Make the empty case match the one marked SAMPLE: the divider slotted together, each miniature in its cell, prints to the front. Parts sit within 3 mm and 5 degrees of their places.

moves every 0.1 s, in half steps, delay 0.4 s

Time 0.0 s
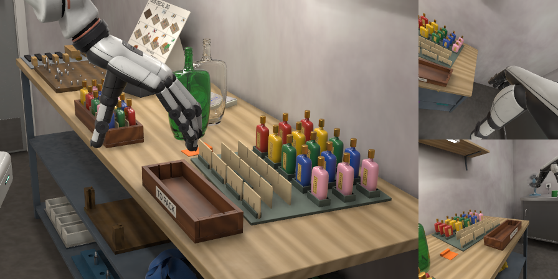C520 R469606544501600500600499509137t521485675i530648677m506649678r482650673l460647646e348511579

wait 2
Ri501500500m501500500r500485502l500497502
Ri503500500m502500500r501441491l502469509
Rm503500500r502416458l509424494
Ri503501500r503430424l511414454
Rr501468434l507445436
Rr501494466l501486451
R500500500r501500492l499502478
Ri500499500r501500497l501501492
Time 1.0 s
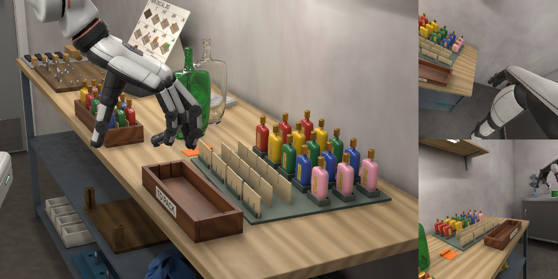C520 R469606544500600500600500508137t521485675i533648677m508649678r484573647l466588650e348511579

R498500499503496500500t500506502i500494501m500494500l501500495
R498500499509490502500t500511502i500489501m500488500l501500498
R501500496515484504500t500511501i500493499m500488500
R502500494519478505500t500511500m500488500
R502500494524474505500t500509499i500494498m500488500
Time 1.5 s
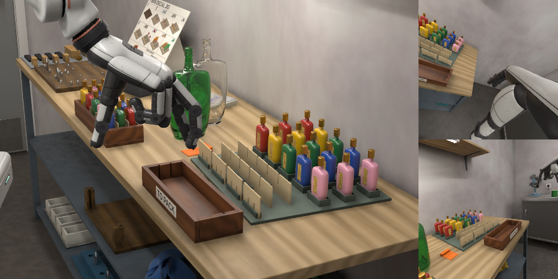C520 R469606544501600500600499509137t521484675i534645678m509649678r486557594l470555586e348511579

R502500494526472505500t500511500i500489500m500488500
R503500492527472508500t500510500i500488500m500495500
R504500495527472511500t500505500i500494500m500495500
R504502495524472511500t500504500i500497500
R504502495522474511500l500500499
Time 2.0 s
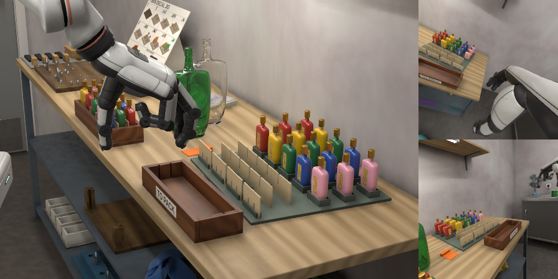C520 R469606544496599515596500528107t522502677i534631678m509629678r486557594l470555585e358510574

R501502498517480511500t500507500i500496500m500496500r500501497l500501497
R500502500511486508500t500501500i500499500m500499500r500501500l501500500
R500500500506492505500i500501500r500500501l501500501
Rm500502500
R499500502502500501500
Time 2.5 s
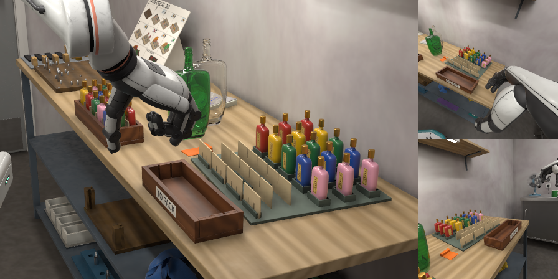C520 R470606544481593532586499551090t522511677i534622678m509622678r486557593l470555584e376513560

Rt500499500
hold
R497498500
hold
hold
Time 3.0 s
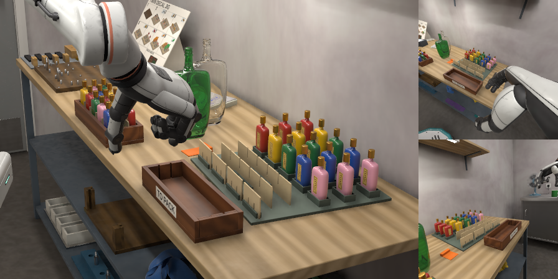C520 R470606544477591535583500555089t522512677i534622678m509622678r486557594l470556585e382515556

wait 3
R499498502
hold
hold
R497498500
B501496503
B504487512
B507474524
B511462535
B514453544
B517446552
B519441556
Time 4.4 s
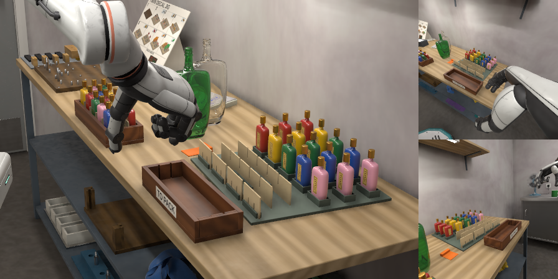C520 R470606544476591535583500557090t522511677i534622678m509622678r486557594l470556585e382515555

B519441556
B519442556
B517447551
B514454543
B511463535
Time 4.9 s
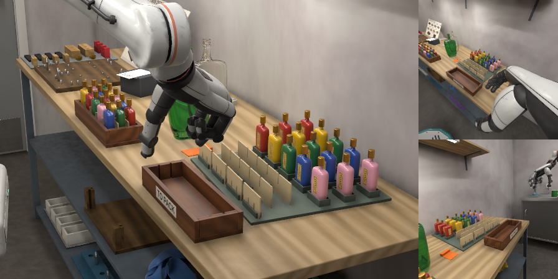C520 R484606541471591530572500570090t522511677i534622678m509622678r486557594l470556585e396515537

B507474525
B503488512
hold
hold
hold
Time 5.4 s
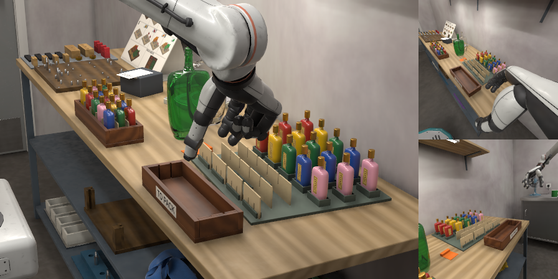C520 R500606540465591525558500581090t522511677i534622678m509622678r486557594l470556585e413515521

hold
hold
hold
R501506521498502499500t500501500i500499500m500499500
R506514545498504496500t500506500i500493500m500493500
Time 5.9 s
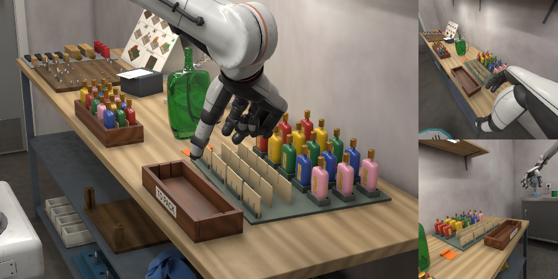C520 R501606541465591524557500583090t522511677i534622678m509622678r486557594l470556585e415515520

R508522572498506493500t500512500i500488500m500488500
R511528591496508492500t500511500i500488500m500488500
R512532603494512488500t500510500i500488500m500488500
R513532605494514485500t500509500i500488500m500488500
R513532608492516484500t500509500i500488500m500488500
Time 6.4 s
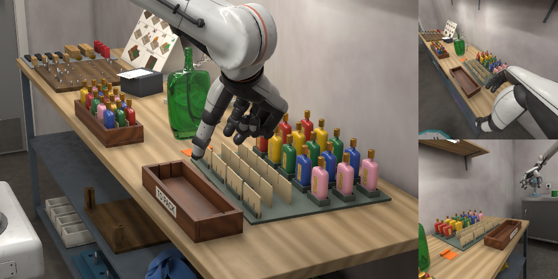C520 R502607545466591524558500582087t522513677i534620678m509620678r486557594l470556585e415515521

R514534607492516484500t500510500i500488500m500488500
R514534607493518482500t500510500i500488500m500488500
R513534605492518481500t500511500i500488500m500488500
R512534607490518480500t500511500i500494500m500494500
R512534607490518480500m500499500
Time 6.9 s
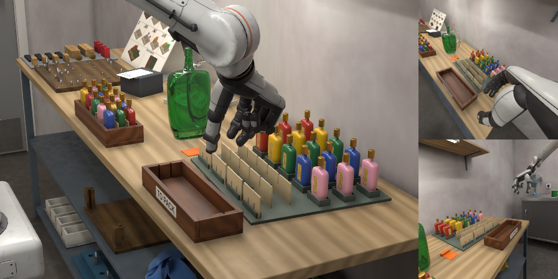C520 R506615569475594522564500576053t522528677i534602678m509602678r486557594l470556585e411513528

R508532592492518484500t500506498i499495498m500496498r500500499l500500499
R509528577493516487500t499501500i500498500m500498500r500501500l500499500
R509522567493512487500t500502500i500499500m500499500r500501500l500500499
R506516558496508489500t500509498i500498499m500498499r500500498l500501498
R505512546497508490500t500501500i501500500m500499500r500499500l501500500
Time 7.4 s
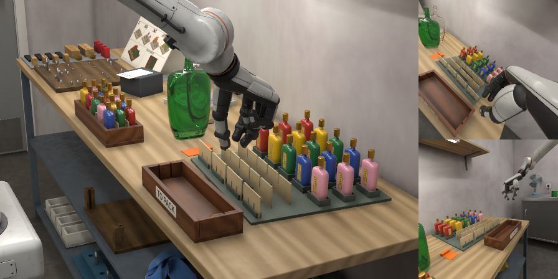C520 R511626598490598515575498566021t522544677i534586678m509586678r486557594l470556585e411514535

R504512538498506493500t500502500i500499500m500498500
R502512537496506495500t500504499i499497500m500497499r500501497l501500498
R503512535496506495500t500500501i499500500m501500500r500501500l500500501
R502510537496506492500t500498501i500502501m500502501r500500501l500500501
R502514537495506494500i501503501
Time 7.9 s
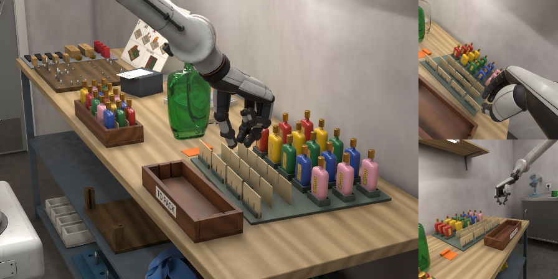C520 R514633617501600508582495556009t522552675i533582677m509583677r486557592l470556583e415516544

R504514541496506495500t500498500
R505516539496506495500
R505514539496506495500
R506516542495508494500
R509528564493510492500
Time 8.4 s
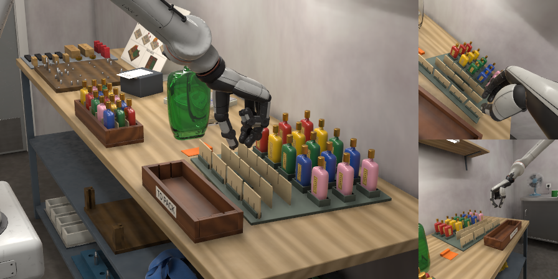C520 R515637627506600504585493552012t522550677i533583678m509584678r486557593l470555584e418519550

R512540590490512490500
R512550600489512492500
R512550600489512492500
R511546581493510492500
R505538562496506492500
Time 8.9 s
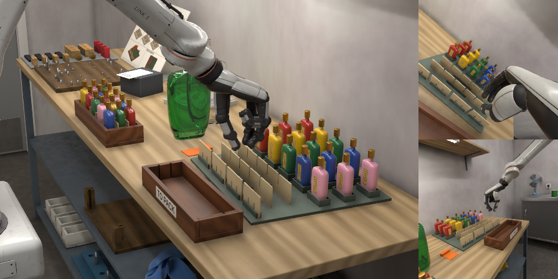C520 R517643641510599498588492546014t521549676i534584678m509584678r486557594l470555584e423525561

R504526538499504494500
R501514518500502497500
R501504506
R500500500
hold
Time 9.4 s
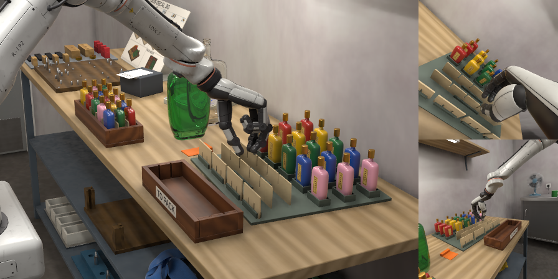C520 R520656664515598488592491538014t521549676i534584678m509584678r486557594l470555585e429543582

hold
hold
hold
hold
hold
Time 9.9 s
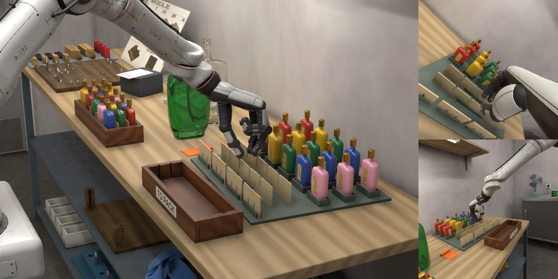C520 R521658667516598487592490537014t521549676i534584678m509584678r486557594l470555584e430546585

hold
R500496497
R501496496
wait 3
R498524499t500505500i500494500m500495500
R499550502
R499552502i500494499m500494499
R500532500t500504500i500494499m500494499
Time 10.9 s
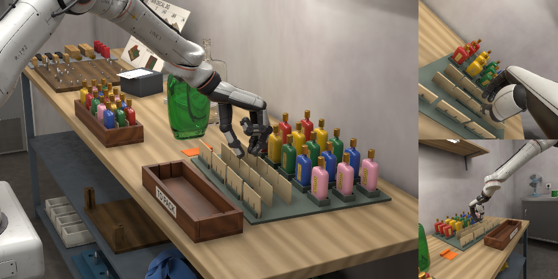C520 R521658666516598487592490537014t521549676i534584678m509584678r486557594l470555585e430546585

R500516497t500504500i500495500m500495500
R500510497t500499500i499500500m500501500
Rt501510496i498497498m500498498r500500498l500501498
R498504496t502520492i498493496m499493495r500500496l501500496
Rt503526490i498489495m499489494r500500496l501501496
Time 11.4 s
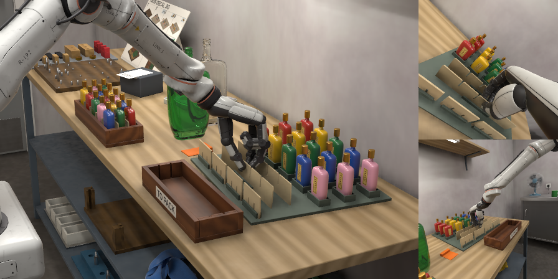C520 R521668667516598487592490537001t521554677i534576678m509576678r486557594l470555585e432551587

Rr500500496l501501496
Rt503523491i497489496r500500496l501501496
Rr500500496
R500494497r500501496l500501497
R500476497r499501496l500501497
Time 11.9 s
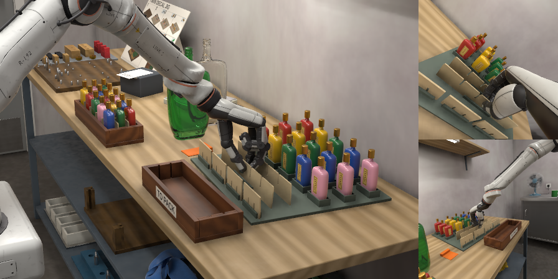C520 R521669667516598487592490537000t521557675i534575677m508576677r486557590l470556581e432552588

R496454495
R483428482498498503500i498488495r499501497l500501497
R467418465497498508500
R447428447496498509500
R431452432494498511500r500502498l500501499
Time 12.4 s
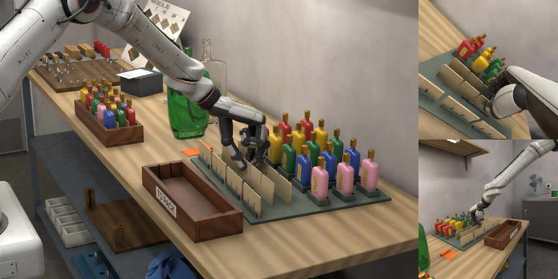C520 R521666667516598487592490537000t521557675i533575678m508576677r486558583l470558575e431551587

R420474427493496512500
R415486423493496512500
R413498423492498511500r500502499
R415504427492498511500
R429508438493498510500
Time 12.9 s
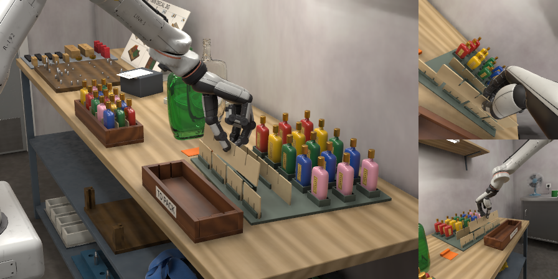C520 R508650655511598485592496540000t521557675i534575677m508576677r486559580l469559573e423534576

R442510451494500508500
R461510468
R481508483
R492506491
hold
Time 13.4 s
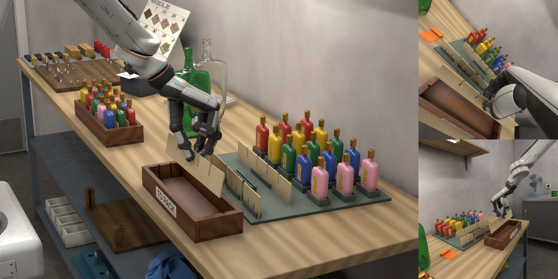C520 R487650636504598480591505542000t521557675i534575677m508576677r486561579l469560572e412522564

hold
hold
hold
hold
hold
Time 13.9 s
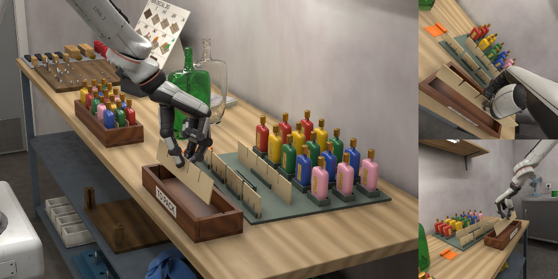C520 R483652633502598479591507542000t521557675i534575677m508576677r486561579l469560572e410520562

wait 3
R498504496501500498500
R496512495504500495500
R495518494505502494500
R496516495505502494500
R496512495502502497500
R498506496
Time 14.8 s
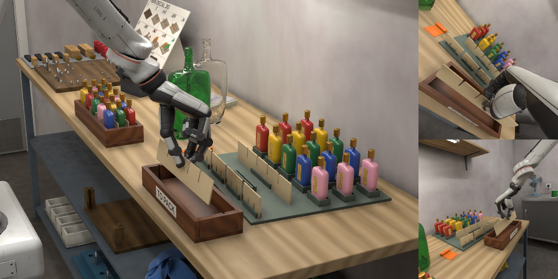C520 R483653633502598479591507542000t521557675i534575677m508576677r486561579l469560572e410521562

R501504498500502500500
R503502500500504500500
R502500501500506500500
R500500500
R500504500502500497500
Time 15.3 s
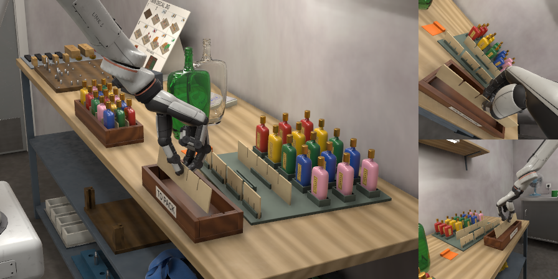C520 R482657633506598482591502540000t521557675i534575677m508576677r486561579l469560572e410521563

R497506500507496498500
R497506500506494499500
R500500500503494500500
R502502501502494501500
R502502501503496500500
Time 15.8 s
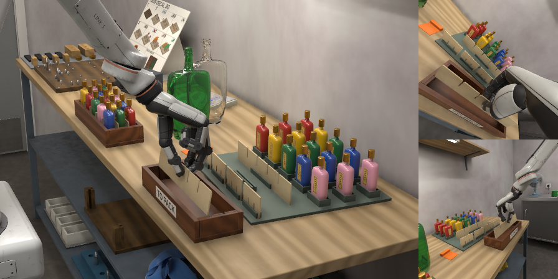C520 R483658633506598482593501538000t521557675i534575677m508576677r486561579l469560572e411522565

R501502498504498495500
R495500496506498489500
R489500492509500482500
R484502488510502480500
R487502490508502486500
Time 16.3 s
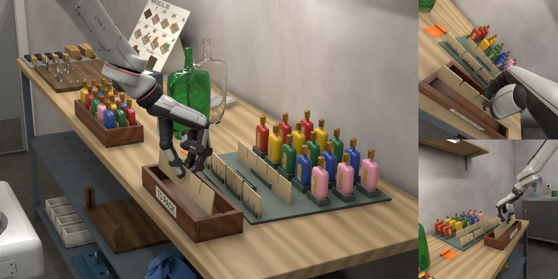C520 R483659634507599485591500542000t521557675i534575677m508576676r486561579l469560572e412522564

hold
hold
hold
hold
R500510497
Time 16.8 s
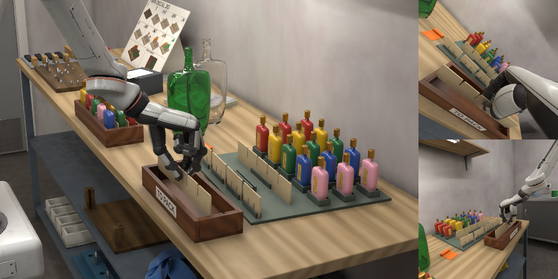C520 R482660633520598492590485542000t521557676i534575677m508576676r486561579l469560572e409521564

R500522497501500498500
R500528497
R498528499
R498524499
R498518499
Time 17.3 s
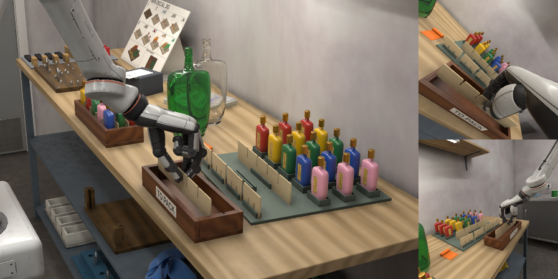C520 R482662632520598492590485541000t521557676i534575677m508576677r486561579l469560572e409521564

R500508497
hold
hold
R500500497t503517494i497491496m500493497
Rt501506498i499497499m500497499
